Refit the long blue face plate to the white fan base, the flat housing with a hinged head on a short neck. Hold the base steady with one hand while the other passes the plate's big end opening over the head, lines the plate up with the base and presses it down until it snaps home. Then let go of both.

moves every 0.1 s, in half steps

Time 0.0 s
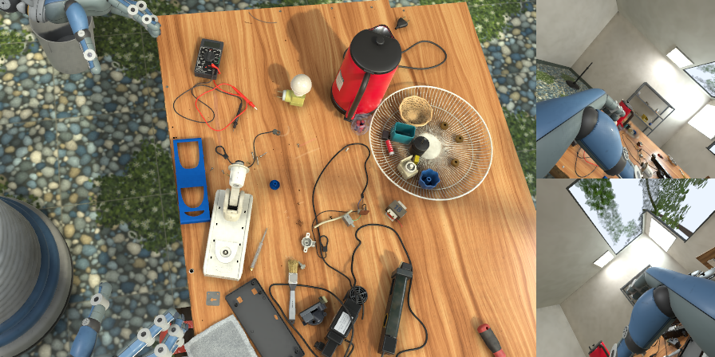C567 R467845321545505589582458461154t526483696i537667699m507668700r478668694e395766236 L446857486566521428425510435154t526517696i537333699m507332700r478331694e358758556

R498496502 L498498502
Ri499500500m500497500
Ri496500500m500469498r500484502
Ri493500499m501430477r500434490
Ri491500499m503414440r502406454
Rm503438433r504420417
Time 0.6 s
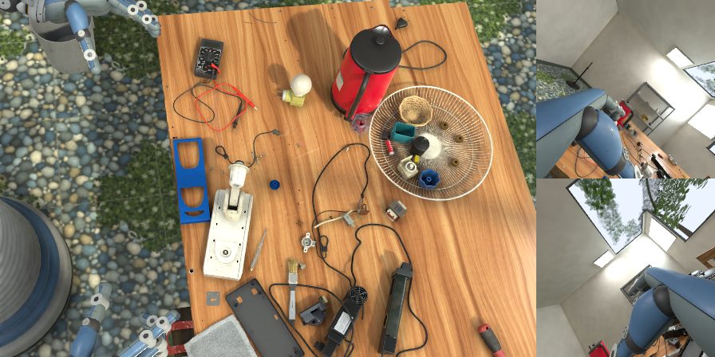C567 R467845321545505589582458461117t526483696i528667698m509583658r479583665e395766236 L446857486566521428425510435154t526517696i537333699m507332700r478331694e358758556

Rm503474452r504464426
Rm501494481
Rm500498490
Rm500500493
hold
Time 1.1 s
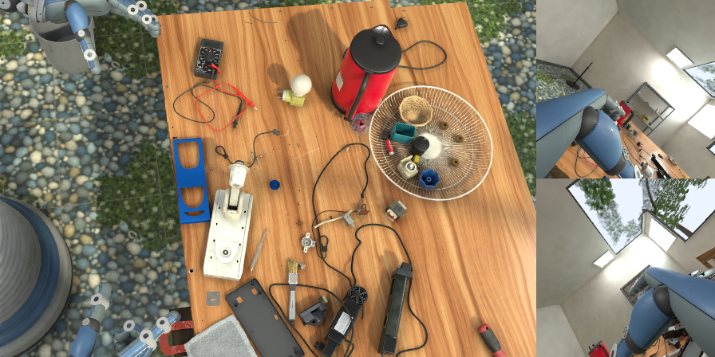C567 R467845321545505589582458461110t526482696i527667697m510570621r482565607e395766236 L446857486566521428425510435154t526517696i537333699m507332700r478331694e358757556

R496500499 L498500500
R496512499e506518503 L498512500e505518497
R498528500e506534503 L498528502e505534497
R498546502e507552503 L496548501e507552497
R498552502e509560504 L498554502e509560498
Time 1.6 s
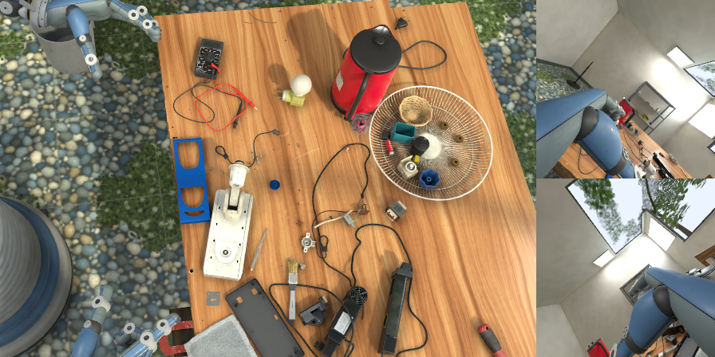C567 R467852320545505589582458461111t526482696i527667697m511570620r482565607e396771236 L446863486566521428425510435154t526517696i537333699m507332700r478331694e358762556

R498550502e507556503 L498552502e509556498
R498542502e506550503 L498544502e505550497
R498540502e505546505 L496542501e505546497
R496544501e505548505 L496546501e505550497
R498548502e505552505 L498548502e505552497
